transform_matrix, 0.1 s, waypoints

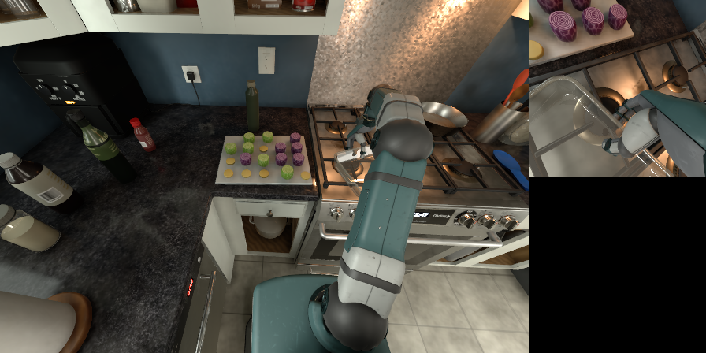R 602 -209 979, -57 -20 -80, 75 27 -60, 34, tips 15 23 124, 24 72 126, 6 71 125. Base. Head 0 50. Camera 17 173 1539, 64 0 -77, 0 -100 0
matrix: -0.339 0.751 -0.567 0.602 0.941 0.271 -0.204 -0.209 0.000 -0.602 -0.798 0.979; gripper: 0.034; thumb: 0.015 0.023 0.124; index: 0.024 0.072 0.126; middle: 0.006 0.071 0.125
base: 0.000 0.000 0.000
head: 0.002 0.873

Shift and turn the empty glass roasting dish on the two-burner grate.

matrix: -0.350 0.749 -0.563 0.602 0.937 0.279 -0.211 -0.209 -0.001 -0.601 -0.799 0.985; gripper: 0.033; thumb: 0.016 0.023 0.124; index: 0.024 0.071 0.125; middle: 0.005 0.072 0.125
